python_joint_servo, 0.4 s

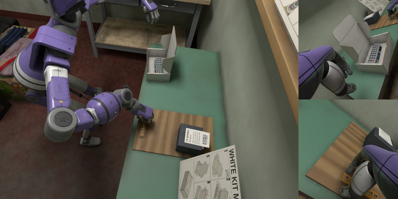R joints 94 84 -88 129 32 -58 78, 442 -325 782, 0 0 -100, 97 -23 0, 22, tips 15 21 124, 15 73 125, 6 43 74, -10 40 66. L joints 69 67 -19 99 102 -71 -35, 522 303 947, 12 -17 -98, -59 78 -21, 21, tips 15 -29 124, 21 -64 125, 4 -65 125, -12 -65 122. Torso joints 341. Base. Camera 375 -833 1674, 9 58 -81, 99 -9 5
right.servo_j([1.634, 1.467, -1.531, 2.252, 0.559, -1.014, 1.365])
right.gripper.move(0.022)
right.move_thumb(0.015, 0.021, 0.124)
right.move_index(0.015, 0.073, 0.125)
right.move_middle(0.006, 0.043, 0.074)
right.move_ring(-0.010, 0.040, 0.066)
left.servo_j([1.205, 1.178, -0.335, 1.727, 1.786, -1.233, -0.615])
left.gripper.move(0.021)
left.move_thumb(0.015, -0.029, 0.124)
left.move_index(0.021, -0.064, 0.125)
left.move_middle(0.004, -0.065, 0.125)
left.move_ring(-0.012, -0.065, 0.122)
torso.move(0.341)
base.move(0.000, 0.000, 0.000)

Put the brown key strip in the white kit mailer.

right.servo_j([1.631, 1.465, -1.533, 2.250, 0.555, -1.013, 1.369])
right.gripper.move(0.016)
right.move_thumb(0.015, 0.025, 0.124)
right.move_index(0.015, 0.067, 0.125)
left.servo_j([1.206, 1.176, -0.336, 1.726, 1.785, -1.234, -0.615])
left.move_thumb(0.015, -0.028, 0.124)
left.move_ring(-0.012, -0.065, 0.121)
